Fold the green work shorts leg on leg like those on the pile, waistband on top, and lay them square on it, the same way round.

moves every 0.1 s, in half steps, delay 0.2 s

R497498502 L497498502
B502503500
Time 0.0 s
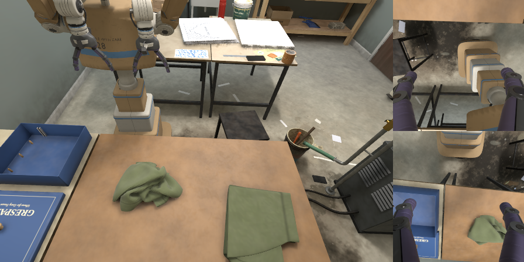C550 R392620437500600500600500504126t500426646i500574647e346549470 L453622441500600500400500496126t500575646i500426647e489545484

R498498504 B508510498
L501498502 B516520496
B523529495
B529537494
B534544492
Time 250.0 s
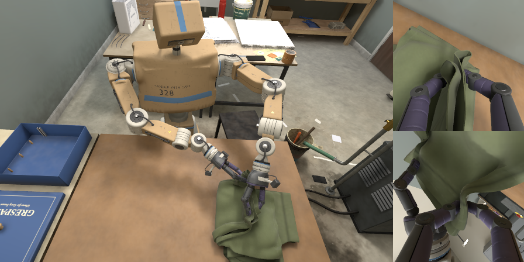C550 R551676336577520440537563568000t500499646i500516645e441654392 L552676305478560423413453488001t500510644i500493643e584626413

hold
hold
R503500505499496498500 L503502501500502496500
R509504504497492499500 L512504500498506494500
R514506500496490500500 L519506497499508491500
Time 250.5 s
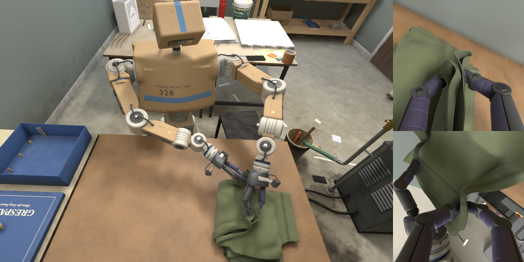C550 R551676336577519440537563568000t500499646i500516645e441654392 L553676305478560423412453489001t500510644i500493643e584626413

R517508501496490500500 L521510496499510491500
R514506503497490499500 L519508497499510491500
R509502504499492498500t500525483 L518506498500508493500
R503500505t500515489i500473487 L509502499
Rt500494498i500492497 L500498500501502497500
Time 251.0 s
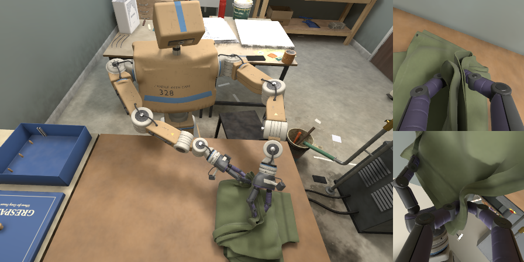C550 R556678335582518446532565569000t500499646i500516645e445654394 L559678304476561424409459496001t500510644i500493643e583627413

Rt500479500i500507501
Rt500479500i500511502 L495496503499500498500
R497498502t500482501i500513503
Rt500494500i500506501 L498498504
Ri500501500
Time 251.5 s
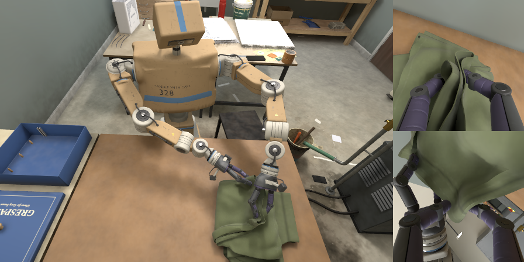C550 R557678336583517446531565569031t500475646i500523647e447655395 L560679304477562425408461497001t500510644i500493643e583627412

Rt500502500
hold
R492496503 L496496505
R489496502 L493498504
hold
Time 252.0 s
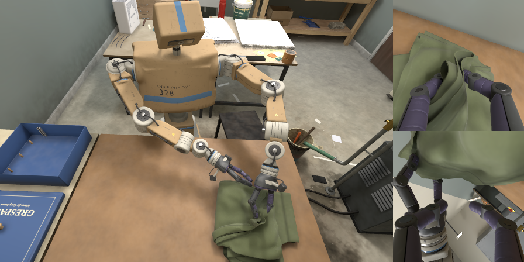C550 R557678336583517447531565569032t500475646i500524647e447655395 L559679304476562425408461497001t500510644i500493643e583627412

hold
L496496505
hold
hold
hold
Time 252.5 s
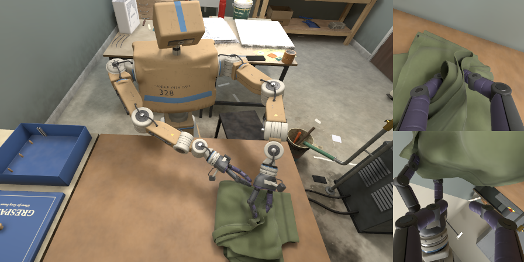C550 R556678335583517446531565569032t500475646i500524647e446655395 L559679304476562425408461497001t500510644i500493643e583627412

R489490509
R482486516t500499500i500501500 L499496503
R477484517
R478484518t500498500i500502500 L499496503
R477484519
